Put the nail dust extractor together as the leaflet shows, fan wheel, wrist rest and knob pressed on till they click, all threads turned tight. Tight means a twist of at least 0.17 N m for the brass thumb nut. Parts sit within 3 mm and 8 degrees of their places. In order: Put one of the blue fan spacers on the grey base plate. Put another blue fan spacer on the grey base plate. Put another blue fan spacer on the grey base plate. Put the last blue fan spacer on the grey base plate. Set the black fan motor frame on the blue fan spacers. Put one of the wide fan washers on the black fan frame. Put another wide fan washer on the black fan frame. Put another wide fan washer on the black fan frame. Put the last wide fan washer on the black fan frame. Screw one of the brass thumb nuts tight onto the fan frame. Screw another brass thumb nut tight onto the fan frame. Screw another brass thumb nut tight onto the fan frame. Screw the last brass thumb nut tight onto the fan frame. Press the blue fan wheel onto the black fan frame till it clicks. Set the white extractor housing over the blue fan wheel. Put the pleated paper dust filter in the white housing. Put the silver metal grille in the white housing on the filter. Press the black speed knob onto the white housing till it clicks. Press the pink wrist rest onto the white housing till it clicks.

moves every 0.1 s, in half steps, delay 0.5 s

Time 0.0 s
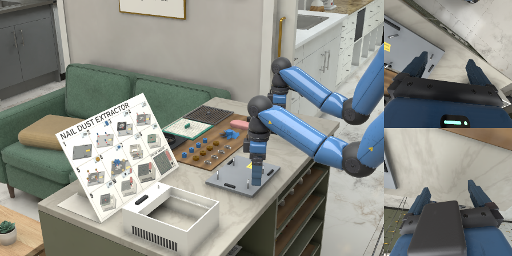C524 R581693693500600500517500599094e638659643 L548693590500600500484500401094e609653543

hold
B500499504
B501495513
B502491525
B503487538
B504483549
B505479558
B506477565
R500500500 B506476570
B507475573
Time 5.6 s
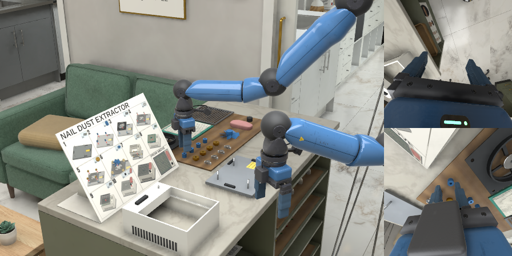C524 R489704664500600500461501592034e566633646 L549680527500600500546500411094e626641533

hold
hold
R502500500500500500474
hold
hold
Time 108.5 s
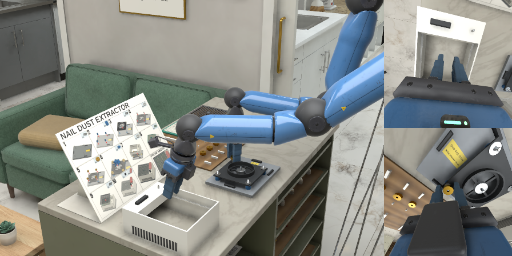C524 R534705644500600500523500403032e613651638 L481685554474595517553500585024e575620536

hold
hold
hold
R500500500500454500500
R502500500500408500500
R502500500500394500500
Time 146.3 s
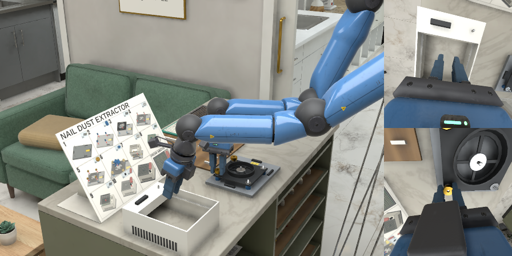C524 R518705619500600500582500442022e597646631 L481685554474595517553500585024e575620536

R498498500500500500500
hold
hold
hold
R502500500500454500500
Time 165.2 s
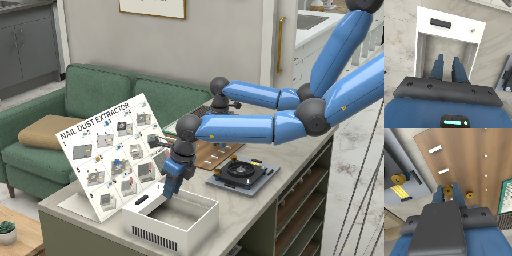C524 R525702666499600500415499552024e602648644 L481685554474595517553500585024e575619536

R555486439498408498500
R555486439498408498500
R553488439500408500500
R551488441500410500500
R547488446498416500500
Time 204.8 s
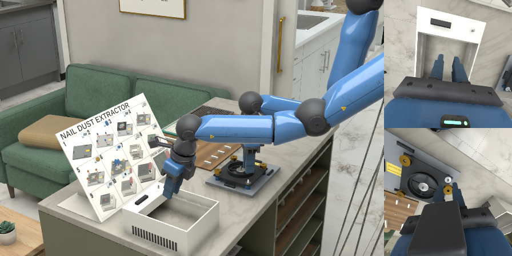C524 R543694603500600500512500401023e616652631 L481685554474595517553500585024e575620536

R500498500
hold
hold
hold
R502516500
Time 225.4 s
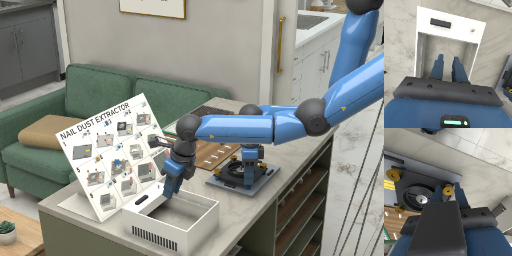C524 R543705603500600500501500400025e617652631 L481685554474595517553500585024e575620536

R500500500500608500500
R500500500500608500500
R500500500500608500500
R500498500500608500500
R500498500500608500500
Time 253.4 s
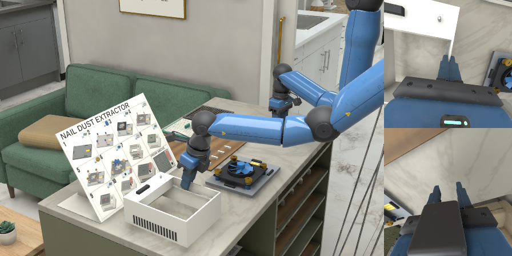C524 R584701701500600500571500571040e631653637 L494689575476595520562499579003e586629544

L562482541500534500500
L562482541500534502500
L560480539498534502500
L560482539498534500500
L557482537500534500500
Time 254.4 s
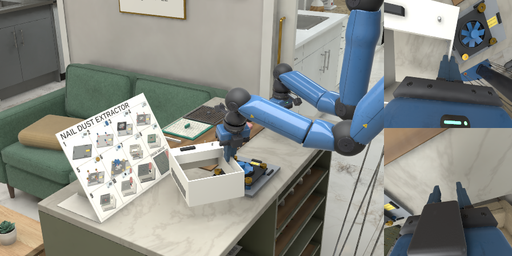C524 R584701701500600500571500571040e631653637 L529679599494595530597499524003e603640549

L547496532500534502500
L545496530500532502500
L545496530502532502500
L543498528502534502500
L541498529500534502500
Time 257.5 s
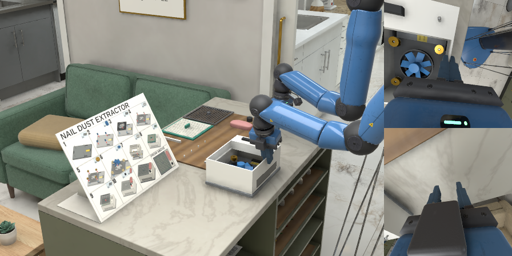C524 R584701701500600500571500571040e631653637 L561695620517595526584500446003e613643555

hold
hold
hold
L500500500
hold
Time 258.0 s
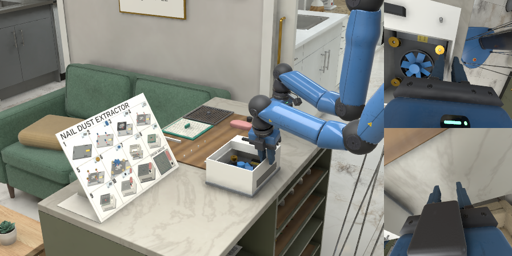C524 R584701701500600500571500571040e631653637 L560695621518595526584499446021e613643556

hold
R500486500 L500488500
R500474500 L500476500
R500472500 L502466500
R502476500 L502464500
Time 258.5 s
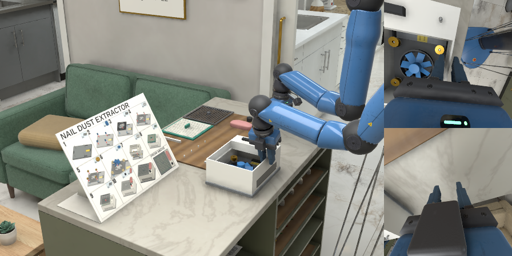C524 R584701701500600500571500571040e631653637 L561695621518595526584499446021e613643556

R500484500 L500470500
L500478500
R500500500 L500488500
hold
hold
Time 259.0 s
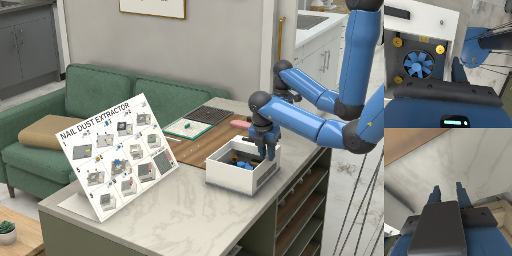C524 R584696701500600500571500571040e630653638 L561689621518595526584499446021e612643556

hold
B499499501
B495495506
B489490514
B483485521
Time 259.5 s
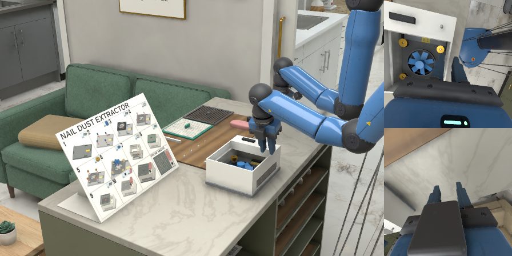C524 R584695701500600500571500571040e630653638 L561686621518595526584499446021e612642556

B478480527
B474476532
B471473536
B470472539
B469470541
B468470541
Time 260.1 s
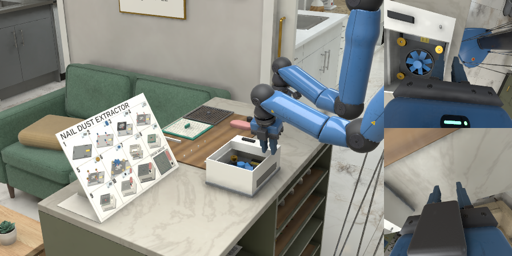C524 R583695703500600500567500574040e633653643 L563686621517595527587499451021e620642561

B469471540
B471473538
B474475534
B477479529
B482483523
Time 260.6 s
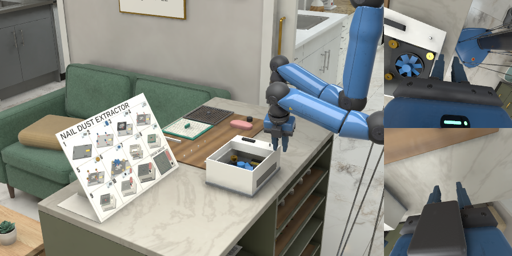C524 R581695709500600500555500583040e639653658 L573686626512595529593499464021e638642574

B487488517
B493493510
hold
hold
hold
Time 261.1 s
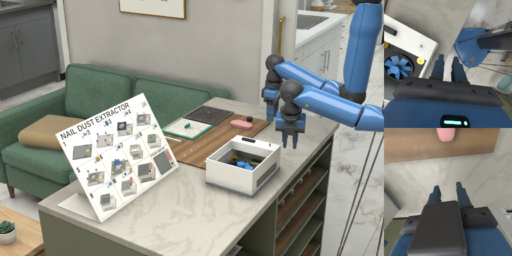C524 R578695714500600500544501590040e641653670 L582685631508595530597499477021e651642587

hold
hold
hold
hold
hold
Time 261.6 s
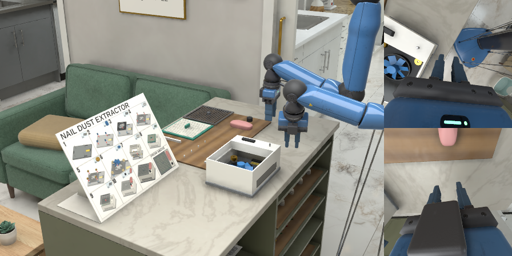C524 R576695714500600500542500591040e641653671 L582686631508595530598499479021e653642588

hold
R474498503501502502507 L501490498
R446498508503502505500 L500480500
R420498513504502509500 L499484502
R400498518505504512500
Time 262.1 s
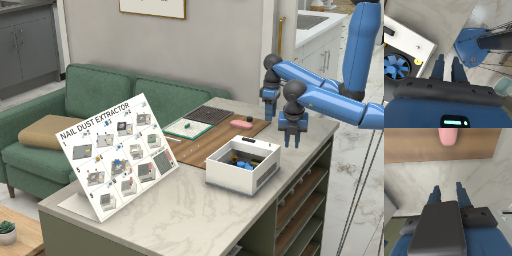C524 R576695715500600500542500591040e642653671 L582686631508595530598499479021e653642588

R389496517505506512500
R389496517505506512500
R389496517507504512500
R389494517507504512500
R392494516507506512500
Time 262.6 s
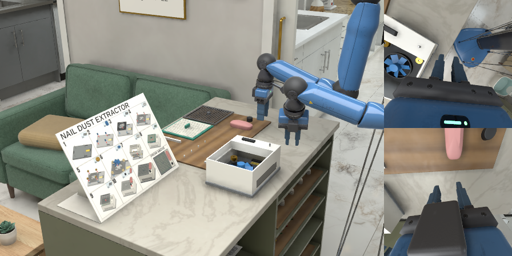C524 R563695717495600502543500590045e631652677 L583683631507595530598499479021e653642588

R391496518507506512500
R389496519507504512500 L500500500
R389494519507504512500
R391494518507506512500
R398496518507506512500
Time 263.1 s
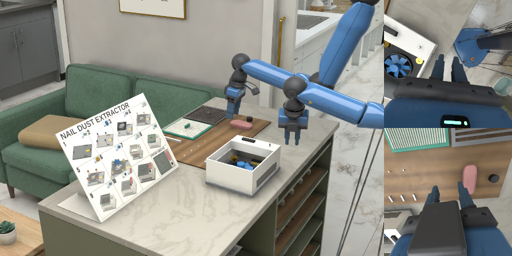C524 R531694722485599508548500588047e611646685 L582683631508595530598499479021e652642588

R418496513506504510500
R444496509504502507500
R471496507503500505500
hold
hold
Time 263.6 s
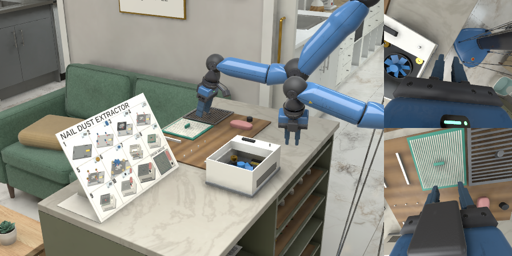C524 R501693726476596515552500585047e588632690 L582683631508595530598499479021e652642588

hold
R502502501 L500500500
R500512500e502512501 L500510500e500510500
R500526500e500528500 L500526500e500526500
R500536500e500540500 L500538500e500538500
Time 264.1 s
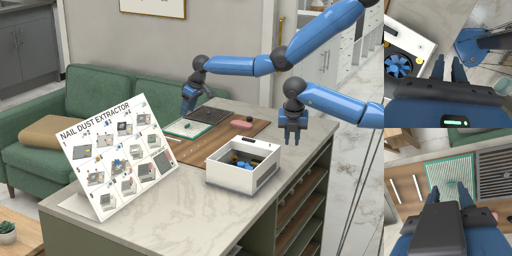C524 R490692728472594518553500585047e582626691 L582683631508595530598499479021e652642588

R500536500e500542500 L500538500e500540500
R500528500e500532500 L500528500e500532500
R500514500e500516500 L500512500
Re500502500
hold
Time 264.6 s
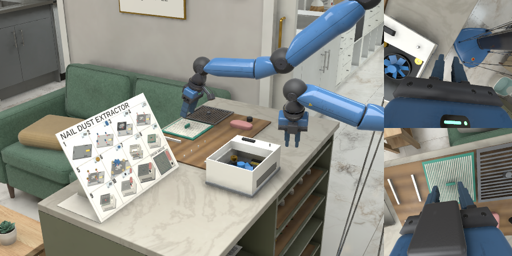C524 R490697728471594518553500585047e582631692 L582687631508595530598499479021e652647588

hold
hold
R500516506500502500500 L499500475
R501532511 L498500448
R500534506 L495500422
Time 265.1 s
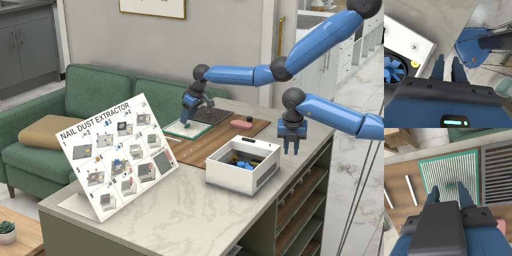C524 R490702728471594518553500585047e582635691 L582692631508595531598499479021e652651589

R499526502499500502472 L493500403
R502514501 L494500395
R502504499 L494500393
L494500393
R500500500 L494500395
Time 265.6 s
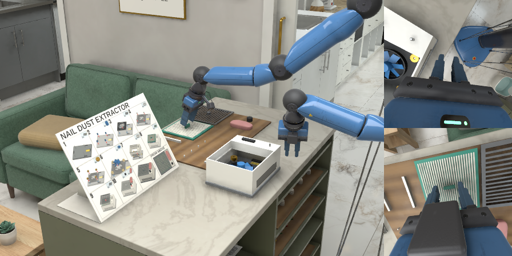C524 R490707730472594518554500584047e580633693 L582692623508595531598499479021e653652584

L494500395
L492500394
L492500394
L492500394
L494500395
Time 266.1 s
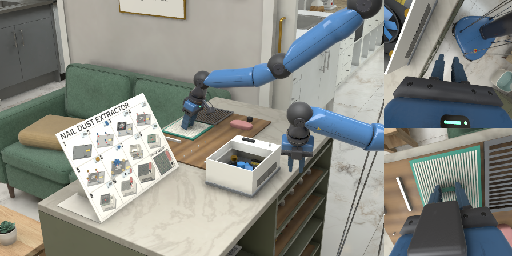C524 R490709730471594518554501584031e580633693 L580692594507595531598499479021e653653574

L493500396
L493500396
L493498398
L495498420
L496500447
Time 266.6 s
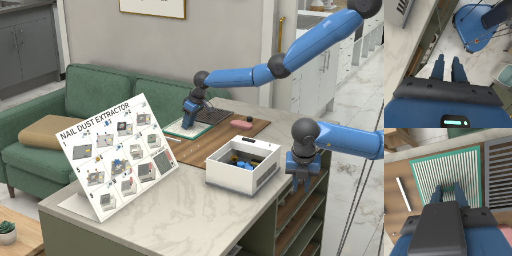C524 R490709730471594518554501584031e580633693 L578692564508595531598499479021e649650563

L497500472
hold
hold
hold
R500482500
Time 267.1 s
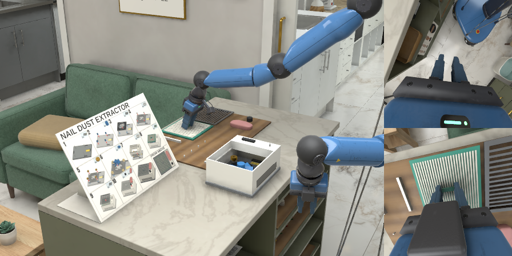C524 R490709730471594518554501584031e580633693 L576692538508595531598499479021e644644552

R503464497
R512456478
R525454455
R539460432501500498500
R549466418
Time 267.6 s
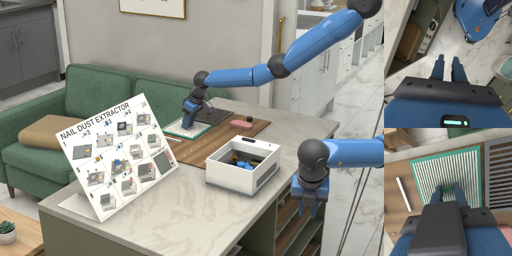C524 R490709730471594518554500584031e581633693 L576692536508595530598499479021e644644552

R552468410
R552470410
R551472412
R552470410
R552470410501500498500
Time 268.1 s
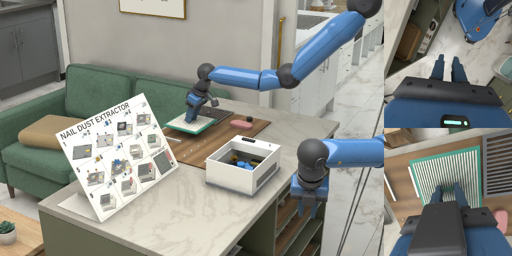C524 R497698718471594518554500584031e592646684 L576692536508595530598499479021e644644552

R551470412
R549470412
R550472410
R552476410500498500500
R552482410
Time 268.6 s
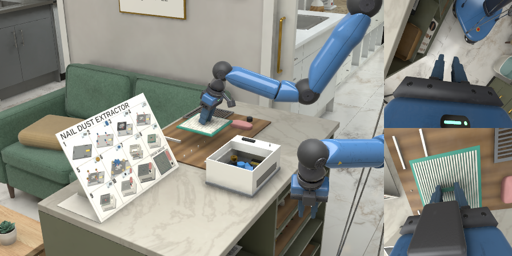C524 R511689694471594519554500584031e606655673 L576692536508595530598499479021e644644552

R552490409
R553496407501500498500
R555498407
R553498407
R553500407
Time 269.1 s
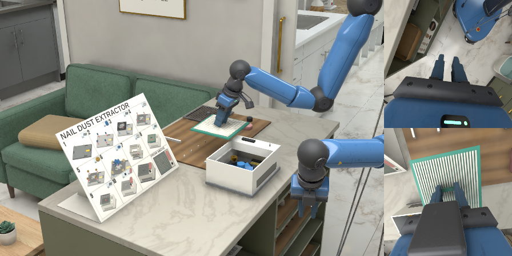C524 R526681669471594519554499584031e616658666 L576692536508595530598499479021e644644552

R552500410
R544502423
R533504441
R520504464
R509504484
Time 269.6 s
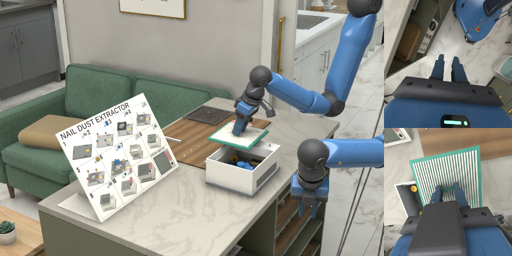C524 R540680643472594520554498584031e624660661 L576692536508595530598499479021e644644552

R504502493
hold
R500498500
hold
hold
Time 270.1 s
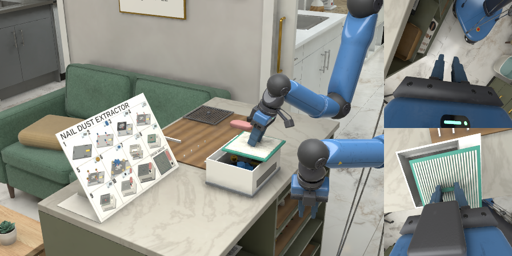C524 R550681628472594520554498584031e626660658 L576692536508595530598499479021e644644552

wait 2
R486504496501500498500
R471508492499500496500
R462510487500500494500
R460512487500500494500 L500500500
R467514491
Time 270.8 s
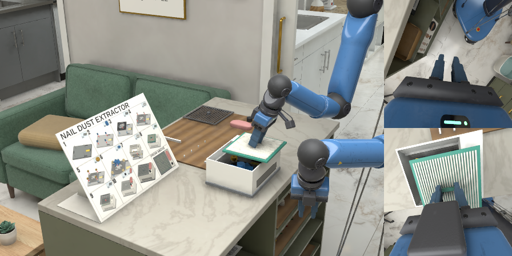C524 R550681627472594519554499584031e625660658 L576692536508595530598499479021e644644552

R477514494
R485506496500500500500
R490500497
R492498498
hold
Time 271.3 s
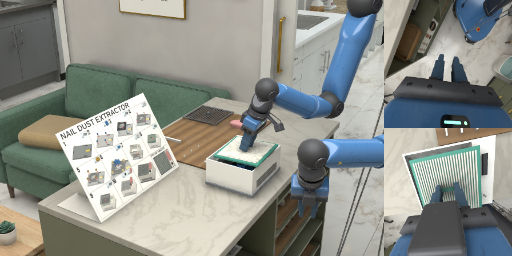C524 R540685624477595519554496584031e617657653 L576692536508595530598499479021e644644552

R498502499499500504500
R500506500498500508500
R501506498498500508500
R501506498498500508500
R502508499
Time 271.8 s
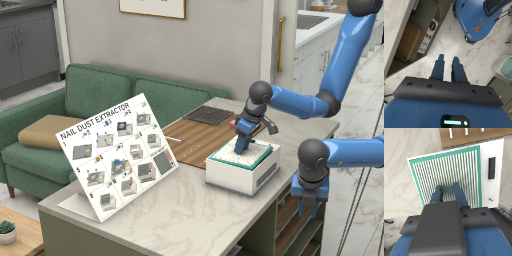C524 R537686623477595519554496584031e615656652 L576692536508595530598499479021e644644552

R502508499
hold
hold
R500500500
hold
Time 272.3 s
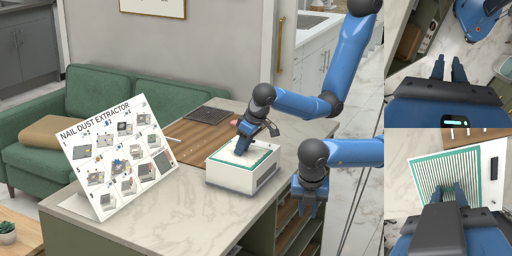C524 R538688624471594518554501584031e618657654 L576692536508595530598499479021e644644552

hold
R500512500
R500524500
R500524500
R502518501
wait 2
R500502500
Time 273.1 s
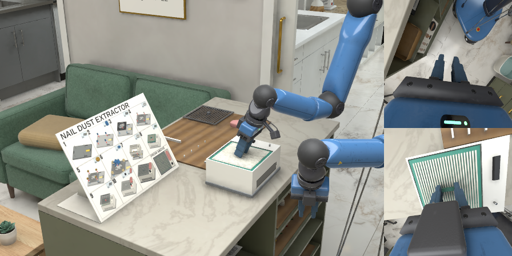C524 R538690623471594518554500584031e619658655 L576692536508595530598499479021e644644552

hold
R500502500500500500514
hold
hold
hold
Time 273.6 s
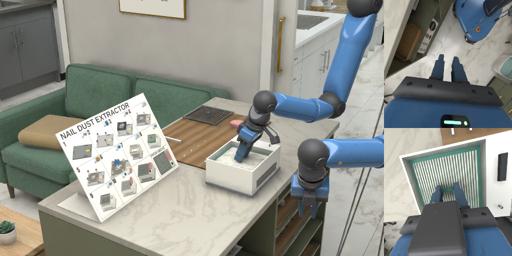C524 R538693623471594518554501584031e620658655 L576692536508595530598499479021e644644552

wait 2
R500484500
R500468506500500500486
R495462528500498500500
R491466556
R486476581500498500500
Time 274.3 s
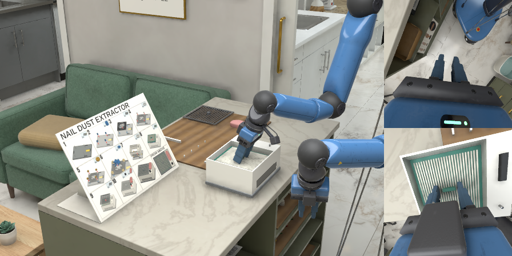C524 R538693623471594518554501584045e620658655 L576692536508595530598499479021e644644552

R484486597
R484494605502498501500
R484500605502496501500
R482506603
R483512601502498501500
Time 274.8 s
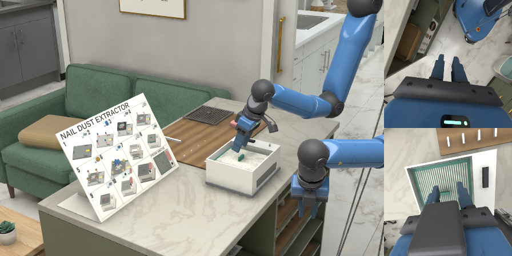C524 R536685635471594517553501585031e620658658 L576692536508595530598499479021e644644552

R483514601
R483514601500498500500
R482516603500496500500
R482516603
R485516602502498501500
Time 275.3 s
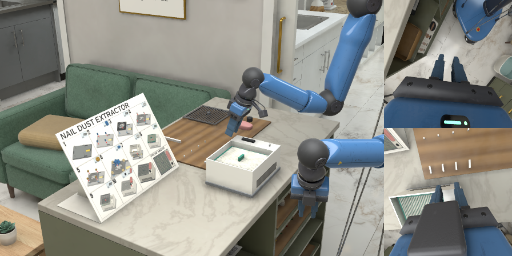C524 R531686664470594517550500586031e622660666 L576692536508595530598499479021e644644552

R485516602502498501500
R483516601500498500500
R483514601500498500500
R483514601502496501500
R483516601
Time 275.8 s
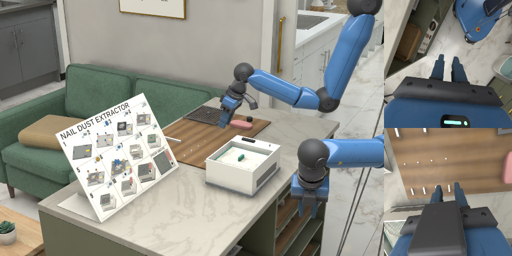C524 R526691692470594516548500588031e619659673 L576692536508595530598499479021e644644552

R482516603502498501500
R483514601500498500500
R483514601500498500500
R483516601502498501500
R483516601502498501500
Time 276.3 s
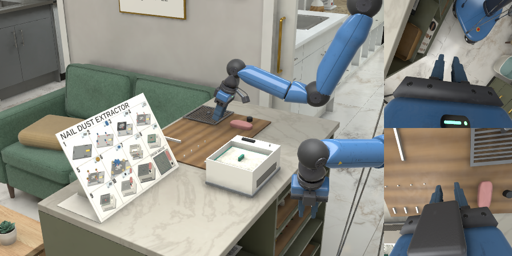C524 R521695721470594515545500589031e612656683 L576692536508595530598499479021e644644552

R483514599500496500500
R485512583
R489508563
R494504538
R497500518
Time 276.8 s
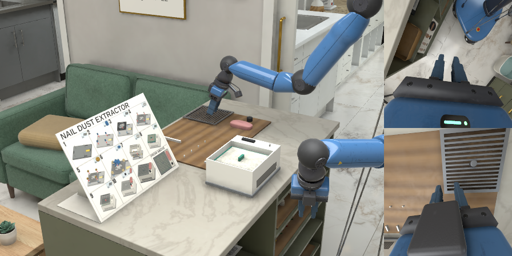C524 R516700750470594515543500590031e601647698 L576692536508595530598499479021e644644552

hold
hold
hold
hold
hold
